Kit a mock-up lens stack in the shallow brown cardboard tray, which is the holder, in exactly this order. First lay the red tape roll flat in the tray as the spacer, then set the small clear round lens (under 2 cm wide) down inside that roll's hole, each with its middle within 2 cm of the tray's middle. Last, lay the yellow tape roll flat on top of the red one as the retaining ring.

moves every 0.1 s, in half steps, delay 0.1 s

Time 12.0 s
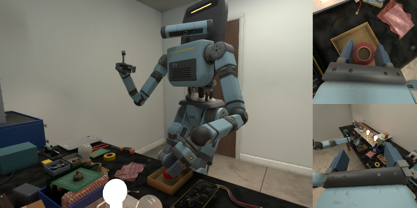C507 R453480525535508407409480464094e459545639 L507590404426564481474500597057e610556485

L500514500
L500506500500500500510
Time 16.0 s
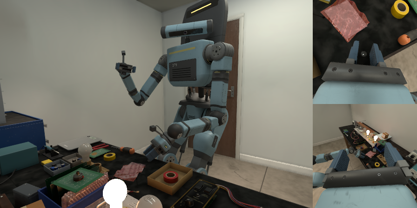C507 R453480525535508407409480464094e459545639 L485593445423557472466500594032e595565524

hold
L500502500
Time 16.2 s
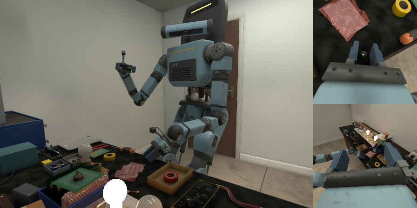C507 R453480525535508407409480464094e459545639 L485594445423557472466500594032e595565524

L500500500500500500482
hold
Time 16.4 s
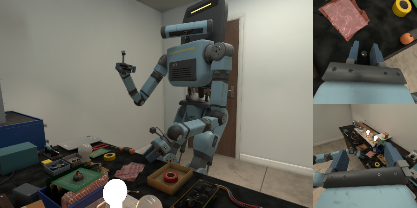C507 R453480525535508407409480464094e459545639 L485594445423557472466500594032e595565524

hold
hold
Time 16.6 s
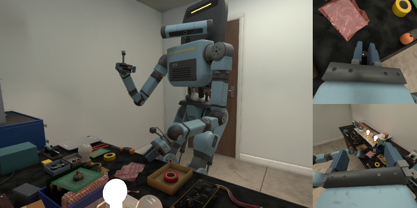C507 R453480525535508407409480464094e459545639 L485594445423557472466500594016e595565524

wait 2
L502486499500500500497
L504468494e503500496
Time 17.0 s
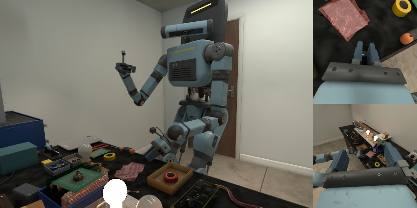C507 R453480525535508407409480464094e459545639 L485594445423557472466500594016e595565524

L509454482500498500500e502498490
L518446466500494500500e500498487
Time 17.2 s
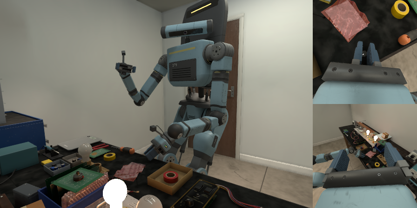C507 R453480525535507407409480464094e459545639 L486588443423557471465500594016e596565523

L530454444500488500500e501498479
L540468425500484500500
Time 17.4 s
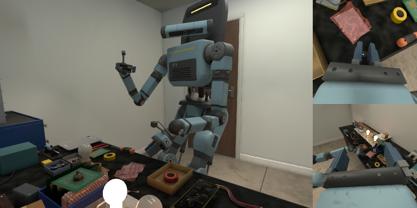C507 R453480525535507407409480464094e459545639 L489583437425557468461500592017e596565521

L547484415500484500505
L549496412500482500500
